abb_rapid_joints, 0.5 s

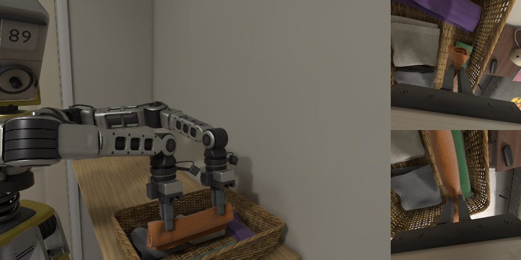R joints 102 -4 -108 68 -81 81 20, 495 47 148, 14 -11 -98, 75 -64 18, 11. L joints 98 26 -105 60 104 -73 -98, 603 173 148, 13 -11 -98, 75 -64 18, 10. Torso joints 446. Base. Camera 738 -522 532, -29 93 -21, 95 30 4
T_ROB_R: MoveAbsJ [102.2,-3.7,-107.7,67.8,-81.4,81.1,20.0], vmax, fine, tool0;
T_ROB_R: g_MoveTo 10.7;
T_ROB_L: MoveAbsJ [97.9,26.0,-105.4,60.5,103.5,-73.2,-98.3], vmax, fine, tool0;
T_ROB_L: g_MoveTo 9.9;
Set_torso [446.4];
Set_base [0.0,0.0,0.0];

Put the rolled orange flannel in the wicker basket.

T_ROB_R: MoveAbsJ [98.2,-4.8,-111.1,67.0,-84.9,77.5,21.9], vmax, fine, tool0;
T_ROB_R: g_MoveTo 6.4;
T_ROB_L: MoveAbsJ [94.6,25.7,-108.6,60.3,104.0,-65.7,-99.3], vmax, fine, tool0;
T_ROB_L: g_MoveTo 5.5;
Set_torso [441.4];
